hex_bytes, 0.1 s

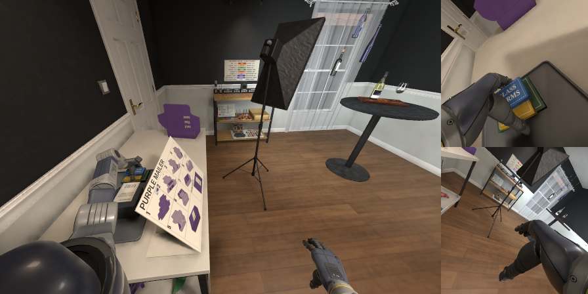R 305 602 220, 7 93 37, 17 -37 91, 96, tips 15 -12 123, 21 106 124, 4 106 126, -12 106 122, -28 104 102. L -477 579 630, 0 100 0, 11 0 -99, 96, tips 15 12 123, 21 -105 124, 3 -106 125, -13 -107 121, -28 -104 102. Base. Head 23 32. Camera 606, 0 53 85, 100 0 0

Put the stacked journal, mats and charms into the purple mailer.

8008008008008008000008008008008008008008008008008008008008008008007FF842809800800800000800800800800800800800800800800800800800800800800800800800800
